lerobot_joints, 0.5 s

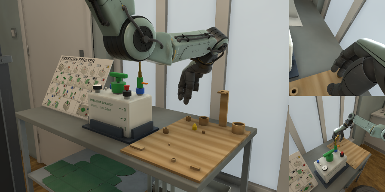R joints -45 24 70 36 -79 -52, 386 499 137, -17 -2 -98, -14 99 1, 27, tips 20 33 149, 30 80 150, 8 79 150, -13 48 80. Torso joints 813. Base. Camera 301 -458 385, -7 97 -24, 100 7 -1
{"j1.pos": -45.1, "j2.pos": 23.9, "j3.pos": 70.4, "j4.pos": 35.5, "j5.pos": -78.6, "j6.pos": -52.0, "grip.pos": 24, "thumb_x.pos": 19.5, "thumb_y.pos": 32.9, "thumb_z.pos": 148.8, "index_x.pos": 30.3, "index_y.pos": 79.5, "index_z.pos": 150.0, "middle_x.pos": 8.1, "middle_y.pos": 79.2, "middle_z.pos": 149.8, "ring_x.pos": -13.4, "ring_y.pos": 48.1, "ring_z.pos": 79.7, "t1.pos": 812.6, "forward.pos": 0.0, "left.pos": 0.0, "turn_left.pos": 0.0}

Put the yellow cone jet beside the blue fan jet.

{"j1.pos": -40.4, "j2.pos": 23.4, "j3.pos": 60.3, "j4.pos": 36.6, "j5.pos": -69.8, "j6.pos": -57.7, "grip.pos": 24, "thumb_x.pos": 19.6, "thumb_y.pos": 32.3, "thumb_z.pos": 148.8, "index_x.pos": 30.2, "index_y.pos": 79.0, "index_z.pos": 149.9, "middle_x.pos": 8.1, "middle_y.pos": 78.7, "middle_z.pos": 149.9, "ring_x.pos": -13.4, "ring_y.pos": 48.1, "ring_z.pos": 79.2, "t1.pos": 812.6, "forward.pos": 0.0, "left.pos": 0.0, "turn_left.pos": 0.0}
